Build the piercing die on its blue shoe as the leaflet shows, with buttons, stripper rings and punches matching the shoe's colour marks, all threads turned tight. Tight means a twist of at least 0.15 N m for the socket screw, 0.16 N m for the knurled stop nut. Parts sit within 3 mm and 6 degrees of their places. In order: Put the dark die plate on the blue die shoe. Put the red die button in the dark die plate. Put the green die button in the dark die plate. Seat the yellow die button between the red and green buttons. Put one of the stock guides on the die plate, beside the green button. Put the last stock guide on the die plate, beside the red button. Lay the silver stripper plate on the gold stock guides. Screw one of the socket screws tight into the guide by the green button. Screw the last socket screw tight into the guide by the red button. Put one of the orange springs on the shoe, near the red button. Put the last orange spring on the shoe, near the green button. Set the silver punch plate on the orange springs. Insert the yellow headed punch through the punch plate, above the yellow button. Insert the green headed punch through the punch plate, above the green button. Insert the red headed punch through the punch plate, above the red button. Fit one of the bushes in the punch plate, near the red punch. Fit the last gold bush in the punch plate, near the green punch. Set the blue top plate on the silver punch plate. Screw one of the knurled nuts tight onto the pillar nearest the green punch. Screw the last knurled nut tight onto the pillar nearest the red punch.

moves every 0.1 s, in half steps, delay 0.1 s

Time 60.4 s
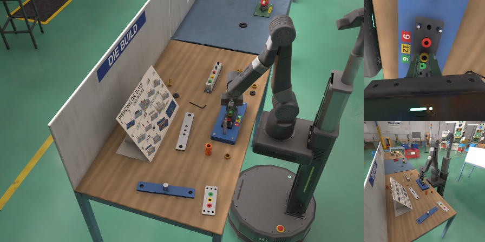C545 R557854611500600500400500508019e598715593

R500522500
R500524500
R500526500
R500524500
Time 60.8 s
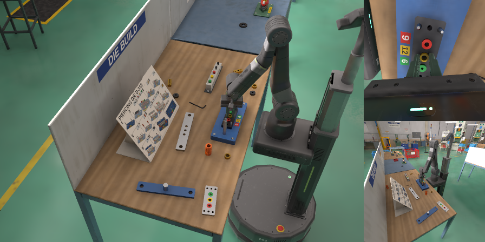C545 R557857611499600501400499508019e594715593

R500522500
R500522500
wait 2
R500514500
R500508500500500500513
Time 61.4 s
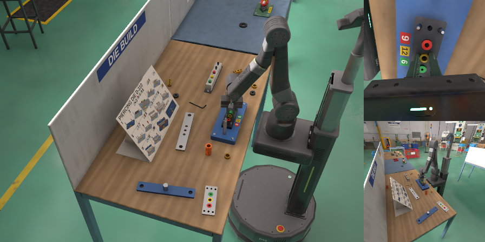C545 R557858611500600500400500508019e593716593

R500506500
hold
hold
R507502499500500500500
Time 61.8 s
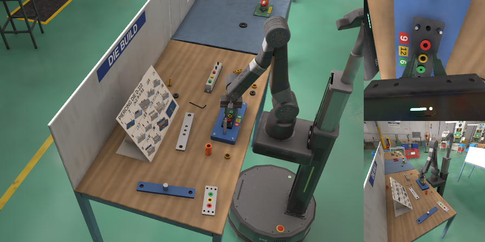C545 R556858611500600500400500508031e593716593

R507486499
R505464503500500500540
R504442521500498500540
R510428543500496500521
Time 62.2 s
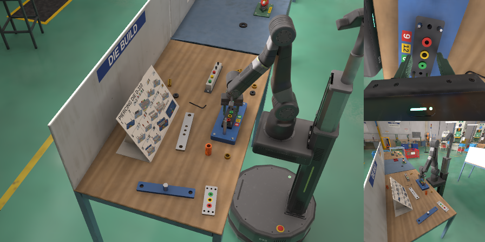C545 R557851613500600500400500507072e603714593

R516426562500494500500
R518430574500492500500
R517434581502492501500
R519444584503490499500
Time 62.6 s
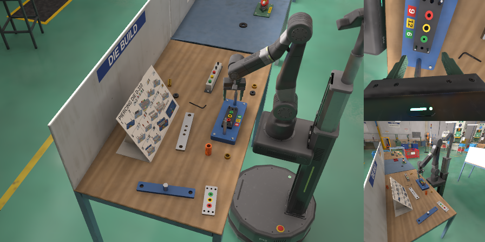C545 R561837625499600500400499503074e616712593

R521470592501490498500
R520498599501490498500
R521522601501490498500
R522536600503490499500
